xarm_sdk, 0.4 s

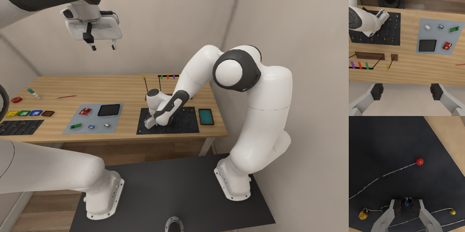R 412 54 14, 0 0 -100, -64 76 0, 19. L 532 258 483, 0 0 -100, 0 100 0, 80. Camera -89 -8 706, 62 -7 -78, -10 -99 0
right.set_servo_cartesian([411.7, 54.3, 13.7, -179.8, -0.1, -139.9])
right.set_gripper_position(206)
left.set_servo_cartesian([532.0, 258.1, 483.0, 180.0, 0.0, 180.0])
left.set_gripper_position(850)

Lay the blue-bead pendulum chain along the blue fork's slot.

right.set_servo_cartesian([411.3, 54.5, 13.7, -179.8, -0.1, -139.9])
right.set_gripper_position(99)
left.set_servo_cartesian([532.0, 258.3, 482.9, 180.0, 0.0, 180.0])
